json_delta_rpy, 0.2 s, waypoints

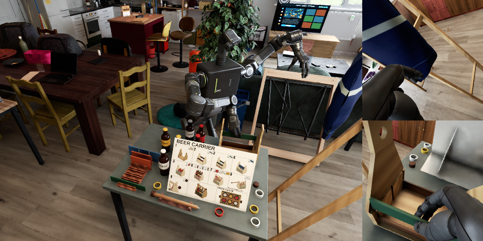R 385 -60 128, 20 34 -92, 77 -64 -7, 1, tips 15 39 125, 23 55 125, 6 56 124, -10 43 56, -22 42 51. L 337 357 459, 0 0 -100, -100 0 0, 96, tips 15 12 123, 24 -105 124, 6 -106 125, -10 -40 66, -21 -39 60. Base. Camera 1175 -856 993, -73 35 -59, 42 91 1

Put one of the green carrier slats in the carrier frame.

{"right": {"position": {"x": 1.3, "y": 1.0, "z": 0.4}, "rotation": {"roll": -1.2, "pitch": -0.2, "yaw": 0.0}, "grip": 0.00, "thumb": {"thumb_x": 1.2, "thumb_y": 12.0, "thumb_z": -4.0}, "index": {"index_x": -0.8, "index_y": -7.4, "index_z": -2.5}, "middle": {"middle_x": -0.3, "middle_y": -5.5, "middle_z": -2.7}, "ring": {"ring_x": -0.3, "ring_y": -0.1, "ring_z": -0.1}, "little": {"little_x": 0.6, "little_y": -0.7, "little_z": 0.2}}, "left": {"position": {"x": -0.2, "y": -0.1, "z": 0.1}, "thumb": {"thumb_x": -0.1, "thumb_y": -0.3, "thumb_z": 0.1}, "index": {"index_x": -0.8, "index_y": -0.3, "index_z": -0.1}, "middle": {"middle_x": 0.1, "middle_y": 0.0, "middle_z": 0.0}, "ring": {"ring_x": 0.0, "ring_y": -0.2, "ring_z": -0.1}, "little": {"little_x": -0.1, "little_y": -0.7, "little_z": -0.6}}}
